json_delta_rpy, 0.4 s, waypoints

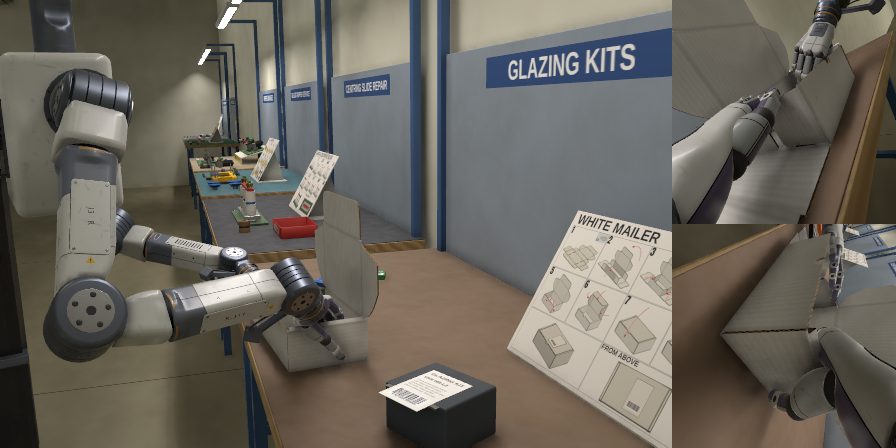R 444 -296 29, 58 -11 -81, 21 98 2, 22, tips 15 32 125, 21 69 125, 4 69 125, -12 66 122, -28 62 110. L 450 -33 6, 6 -59 -80, -32 75 -58, 27, tips 49 -105 74, 26 -141 100, 4 -153 102, -17 -145 97, -40 -123 86. Base. Camera -102 -1285 480, 48 86 -18, 87 -49 -3

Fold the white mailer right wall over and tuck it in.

{"right": {"position": {"x": 1.2, "y": -0.9, "z": -1.0}, "rotation": {"roll": 0.4, "pitch": 0.4, "yaw": -0.4}, "grip": 0.15, "thumb": {"thumb_x": 0.1, "thumb_y": 7.8, "thumb_z": 0.0}, "index": {"index_x": 0.0, "index_y": -0.7, "index_z": -0.2}, "middle": {"middle_x": 0.0, "middle_y": -0.3, "middle_z": -0.6}, "ring": {"ring_x": -1.0, "ring_y": 0.0, "ring_z": -0.1}, "little": {"little_x": 0.1, "little_y": -2.1, "little_z": -0.1}}, "left": {"position": {"x": -1.6, "y": 0.6, "z": -11.1}, "rotation": {"roll": 1.3, "pitch": 1.5, "yaw": -0.3}, "grip": 0.30, "thumb": {"thumb_x": 5.0, "thumb_y": 3.0, "thumb_z": 2.4}, "index": {"index_x": 0.7, "index_y": -2.2, "index_z": -3.2}, "middle": {"middle_x": -0.1, "middle_y": 0.0, "middle_z": 0.0}, "ring": {"ring_x": -3.0, "ring_y": 10.0, "ring_z": 9.6}, "little": {"little_x": -0.4, "little_y": 0.8, "little_z": 0.6}}}
